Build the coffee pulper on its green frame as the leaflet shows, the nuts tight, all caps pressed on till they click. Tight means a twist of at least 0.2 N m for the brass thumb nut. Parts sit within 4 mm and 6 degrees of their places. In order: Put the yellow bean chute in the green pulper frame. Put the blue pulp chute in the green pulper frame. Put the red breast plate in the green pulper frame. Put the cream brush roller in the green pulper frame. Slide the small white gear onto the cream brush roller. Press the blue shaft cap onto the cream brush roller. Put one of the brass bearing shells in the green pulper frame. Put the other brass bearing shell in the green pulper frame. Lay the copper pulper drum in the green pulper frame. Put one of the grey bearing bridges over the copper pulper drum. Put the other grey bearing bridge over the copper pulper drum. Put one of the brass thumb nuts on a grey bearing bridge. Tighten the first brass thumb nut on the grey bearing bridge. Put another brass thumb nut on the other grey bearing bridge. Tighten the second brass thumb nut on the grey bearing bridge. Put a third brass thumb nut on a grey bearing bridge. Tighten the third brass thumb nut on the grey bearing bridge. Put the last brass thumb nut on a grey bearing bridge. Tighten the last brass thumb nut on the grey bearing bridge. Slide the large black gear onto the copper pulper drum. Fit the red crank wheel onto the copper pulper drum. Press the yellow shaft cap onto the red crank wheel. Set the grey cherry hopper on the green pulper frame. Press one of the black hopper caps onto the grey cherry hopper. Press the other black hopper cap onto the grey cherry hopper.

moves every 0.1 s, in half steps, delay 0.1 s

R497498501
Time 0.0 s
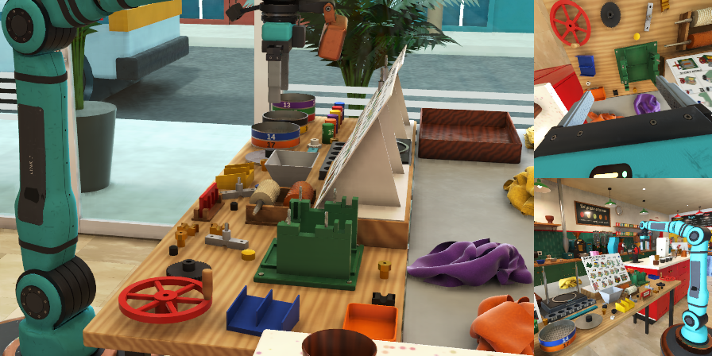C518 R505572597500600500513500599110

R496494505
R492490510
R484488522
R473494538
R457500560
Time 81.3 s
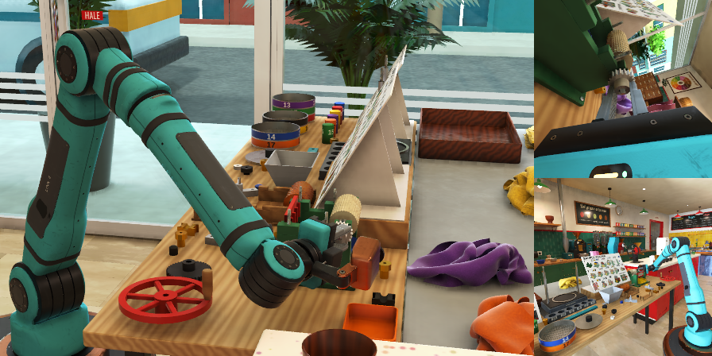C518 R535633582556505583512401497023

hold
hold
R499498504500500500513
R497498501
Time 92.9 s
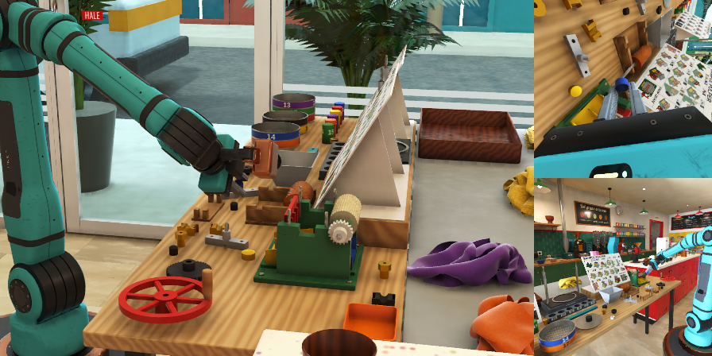C518 R488625626540559570517420558020

R532486376525508500500
R541486379523506499500
R549484381525508500500
R562486388528508499500
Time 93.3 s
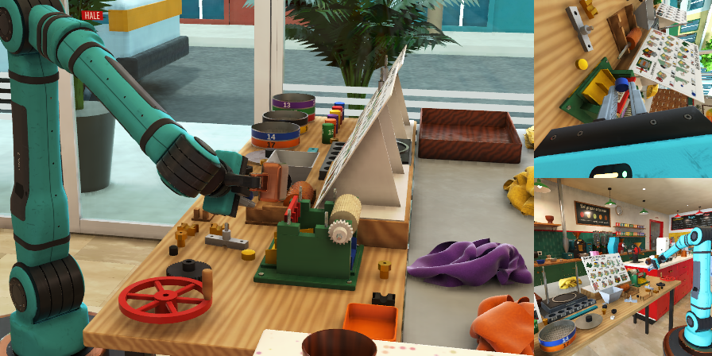C518 R494622603544547577519412542020

R574492396528510499500
R588504409530510497500
R598518425533510496500
R604534439533510494500
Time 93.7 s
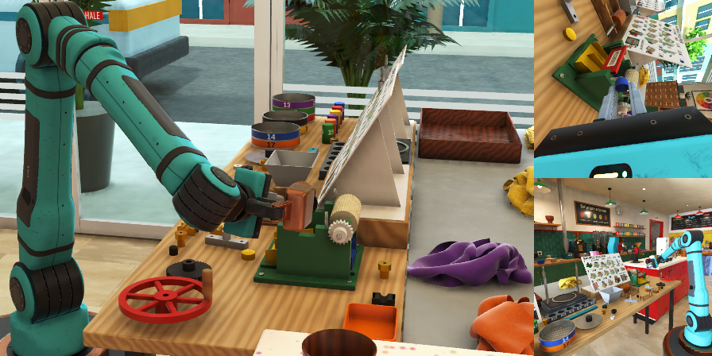C518 R507621583548532581520405526020

R607546455533512494500
R600548470529510495500
R584544481524508497500
R557532491516506497500
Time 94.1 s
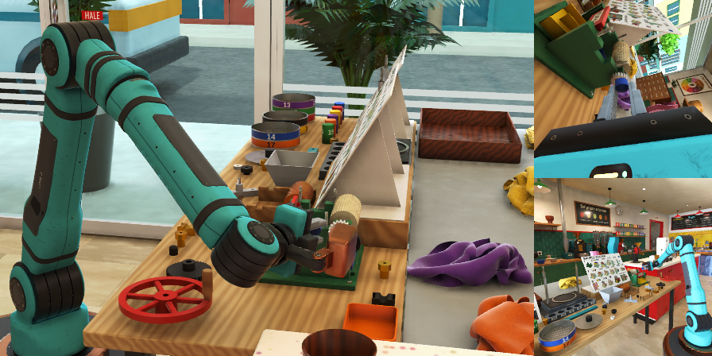C518 R526628573554514583518402505020

R528516497509504499500
R510504503
hold
hold
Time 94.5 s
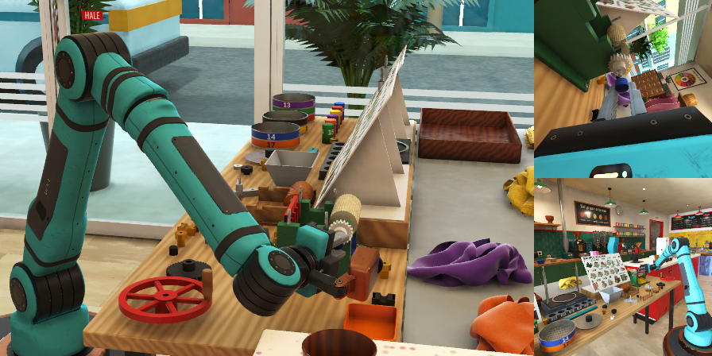C518 R533633571556507582517402497020

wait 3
R499496504
hold
hold
R499498504
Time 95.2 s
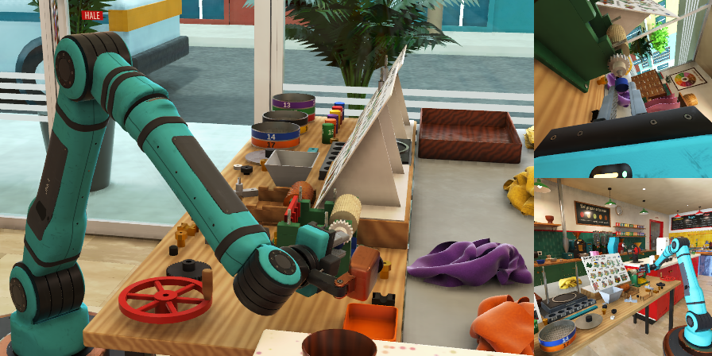C518 R534633572556507582517402497020

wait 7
R499498504
R499498508500502500500
R500498513
R501498517
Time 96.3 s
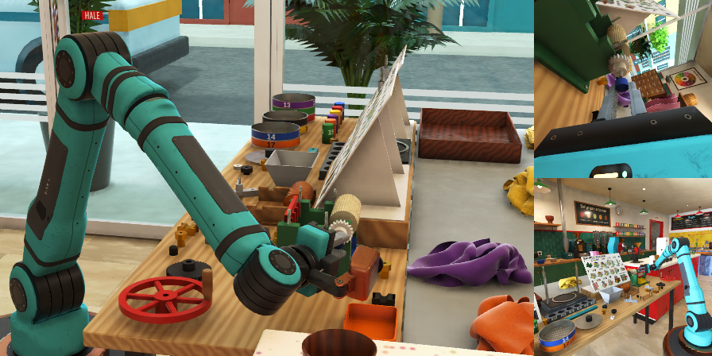C518 R534633573557507582517402497020

R502498520
R502498520
R501498515
hold
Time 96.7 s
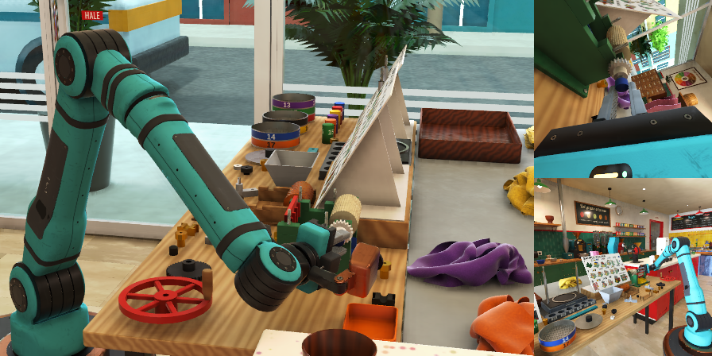C518 R534633576557507582517402497020

hold
hold
R499498508
R502498513
R504498520
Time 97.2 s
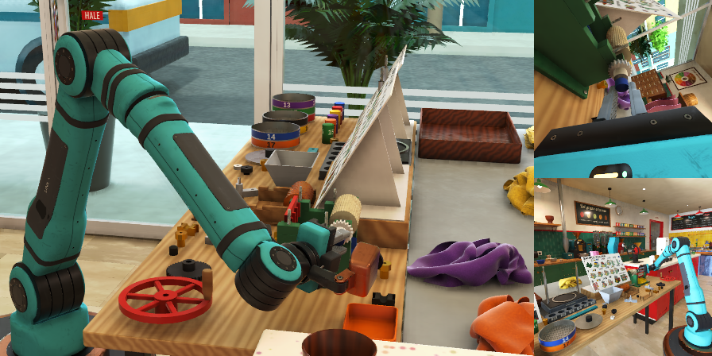C518 R534633577557507582517402496020

R504498520
hold
hold
R502498513
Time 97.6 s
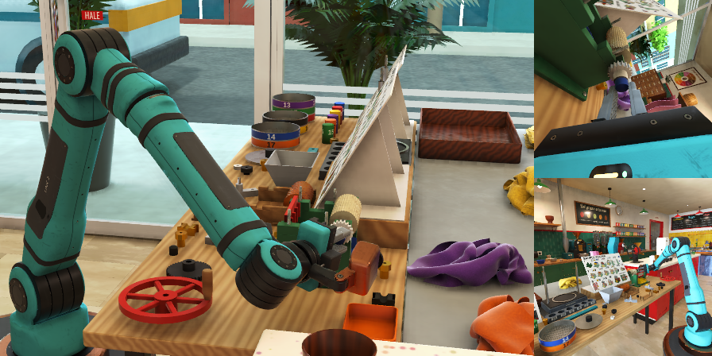C518 R535633578557507582517402496020

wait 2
R499498508
R499498502
R497498495
R496496492
R496496492
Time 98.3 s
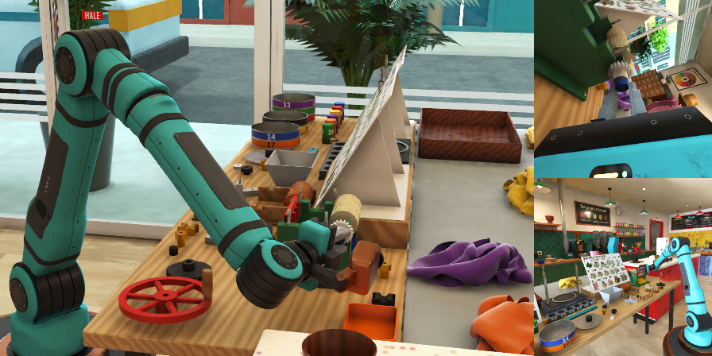C518 R535633578557507582517402497020

hold
hold
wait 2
R498496499500500500512
R499496502
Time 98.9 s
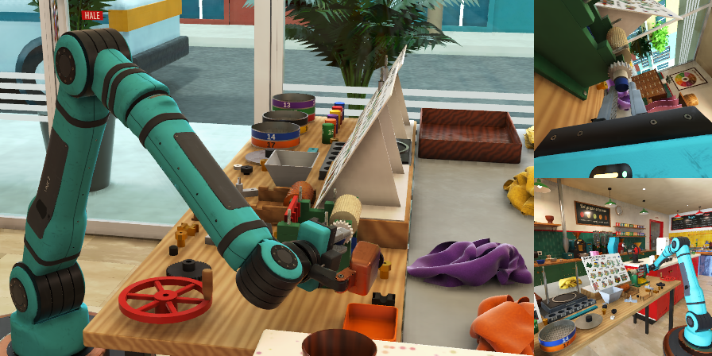C518 R535633577557507582517402497020

hold
R498498506
hold
hold
